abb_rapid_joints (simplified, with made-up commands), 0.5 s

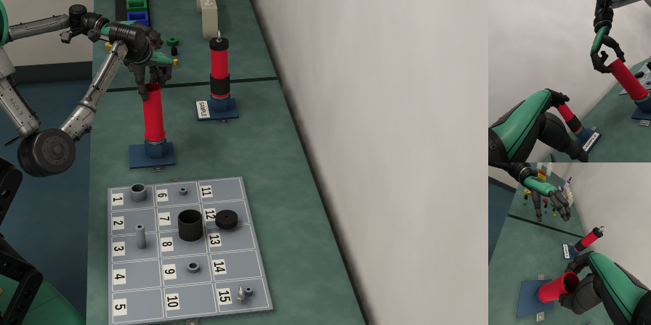R joints 9 32 -7 120 38 -81 0, 451 -214 186, -1 0 -100, 92 40 -1, 39, tips 14 19 124, 24 73 125, 6 74 125, -9 40 60, -21 39 54. L joints 30 7 -16 63 95 -57 -86, 570 -14 157, 26 -66 -70, -26 65 -71, 96, tips 15 12 123, 21 -106 124, 4 -106 125, -12 -107 122, -28 -104 102. Torso joints 341. Base. Camera -525 -1660 1184, 54 61 -58, 75 -67 0
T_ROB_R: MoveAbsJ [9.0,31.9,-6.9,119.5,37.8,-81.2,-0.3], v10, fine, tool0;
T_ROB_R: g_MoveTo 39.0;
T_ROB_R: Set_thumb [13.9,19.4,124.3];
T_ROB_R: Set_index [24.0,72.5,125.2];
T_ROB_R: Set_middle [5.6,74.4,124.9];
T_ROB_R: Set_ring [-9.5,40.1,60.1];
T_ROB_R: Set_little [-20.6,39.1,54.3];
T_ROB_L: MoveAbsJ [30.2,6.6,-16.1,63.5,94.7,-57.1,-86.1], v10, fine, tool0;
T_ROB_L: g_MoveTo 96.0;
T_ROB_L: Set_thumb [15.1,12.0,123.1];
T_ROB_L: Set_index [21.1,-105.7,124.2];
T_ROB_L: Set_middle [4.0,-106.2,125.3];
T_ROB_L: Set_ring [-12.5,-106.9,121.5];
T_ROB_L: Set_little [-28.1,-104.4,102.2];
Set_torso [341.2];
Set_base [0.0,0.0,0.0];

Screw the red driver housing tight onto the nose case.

T_ROB_R: MoveAbsJ [12.9,14.9,-17.5,119.5,-12.0,-102.5,48.3], v150, fine, tool0;
T_ROB_R: g_MoveTo 25.7;
T_ROB_R: Set_thumb [16.7,27.5,123.2];
T_ROB_R: Set_index [23.1,69.4,125.1];
T_ROB_R: Set_middle [6.5,69.5,124.2];
T_ROB_R: Set_ring [-10.4,41.3,57.0];
T_ROB_R: Set_little [-21.1,41.0,51.3];
T_ROB_L: MoveAbsJ [30.3,6.5,-16.1,63.2,94.7,-57.1,-86.3], v10, fine, tool0;
Set_base [0.0,-0.1,0.0];
